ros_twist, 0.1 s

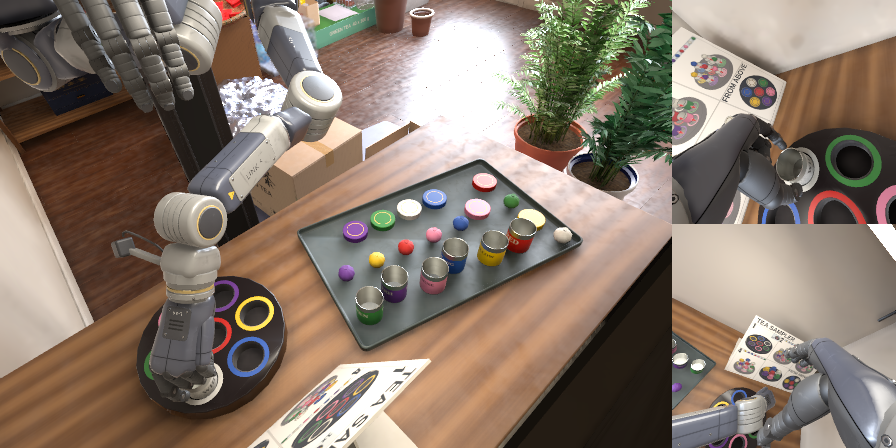R 533 -71 469, 0 0 -100, 100 0 0, 96, tips 15 -12 123, 21 106 124, 4 106 125, -13 107 122, -28 104 102. L 601 -197 67, 2 -2 -100, -76 65 -3, 34, tips 14 -12 124, 16 -77 126, 6 -45 63, -10 -43 57, -22 -41 52. Base. Camera 934 -98 624, -62 29 -73, 49 87 -8

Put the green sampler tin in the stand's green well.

right_twist: {linear: {x: -0.001, y: -0.005, z: 0.000}, angular: {x: 0.00, y: 0.00, z: 0.00}}
right_gripper: {position: 0.096}
right_thumb: {thumb_x: 0.000, thumb_y: 0.000, thumb_z: 0.000}
right_index: {index_x: 0.000, index_y: 0.000, index_z: 0.000}
right_middle: {middle_x: 0.000, middle_y: 0.000, middle_z: 0.000}
right_ring: {ring_x: 0.000, ring_y: 0.000, ring_z: 0.000}
right_little: {little_x: 0.000, little_y: 0.000, little_z: 0.000}
left_twist: {linear: {x: 0.013, y: 0.182, z: 0.077}, angular: {x: 0.00, y: -0.01, z: 0.26}}
left_gripper: {position: 0.035}
left_thumb: {thumb_x: 0.011, thumb_y: -0.006, thumb_z: 0.000}
left_index: {index_x: 0.000, index_y: 0.000, index_z: 0.000}
left_middle: {middle_x: 0.000, middle_y: 0.000, middle_z: 0.000}
left_ring: {ring_x: 0.000, ring_y: 0.014, ring_z: 0.045}
left_little: {little_x: 0.011, little_y: 0.014, little_z: 0.033}
cmd_vel: {linear: {x: 0.000, y: 0.000}, angular: {z: 0.00}}
